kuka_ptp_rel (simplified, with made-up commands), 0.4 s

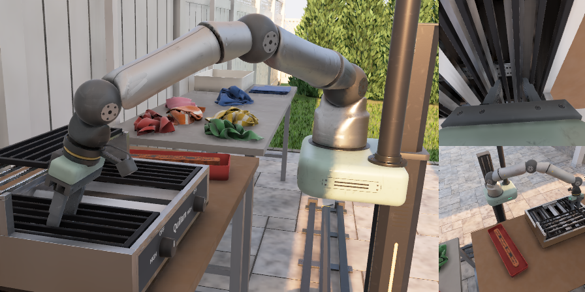R joints -56 66 -7 47 -13 56 61, 538 569 102, 35 -1 -94, 1 100 0, 46. Torso joints 574. Camera 111 1259 441, 20 -95 -26, -98 -21 3

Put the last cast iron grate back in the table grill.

PTP_REL {A1 0.03, A2 -0.98, A3 0.03, A4 0.24, A5 0.04, A6 0.68, A7 -0.28}
